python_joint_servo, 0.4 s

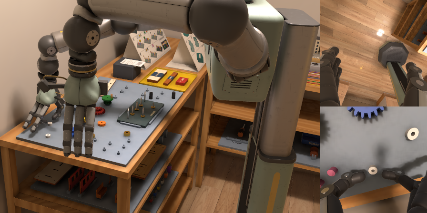R joints 82 11 -111 35 -68 14 61, 690 -202 28, 2 3 -100, 54 84 3, 28, tips 0 -24 129, 23 102 129, 0 22 131, -23 99 132. L joints 151 59 -141 114 -84 27 -137, 447 393 326, 0 0 -100, 0 -100 0, 126, tips 0 76 145, 23 -74 147, 0 -74 147, -23 -74 147. Torso joints 789. Base. Camera 292 1231 806, -2 -90 -43, -100 -1 6
right.servo_j([1.430, 0.186, -1.937, 0.605, -1.189, 0.248, 1.063])
right.gripper.move(0.028)
right.move_thumb(0.000, -0.024, 0.129)
right.move_index(0.023, 0.102, 0.129)
right.move_middle(0.000, 0.022, 0.131)
right.move_ring(-0.023, 0.099, 0.132)
left.servo_j([2.640, 1.031, -2.466, 1.983, -1.465, 0.465, -2.398])
left.gripper.move(0.126)
left.move_thumb(0.000, 0.076, 0.145)
left.move_index(0.023, -0.074, 0.147)
left.move_middle(0.000, -0.074, 0.147)
left.move_ring(-0.023, -0.074, 0.147)
torso.move(0.789)
base.move(0.000, 0.000, 0.000)

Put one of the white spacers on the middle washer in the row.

right.servo_j([1.416, 0.172, -1.944, 0.579, -1.179, 0.255, 1.057])
right.move_index(0.023, 0.103, 0.129)
right.move_middle(0.000, 0.022, 0.130)
right.move_ring(-0.023, 0.102, 0.129)
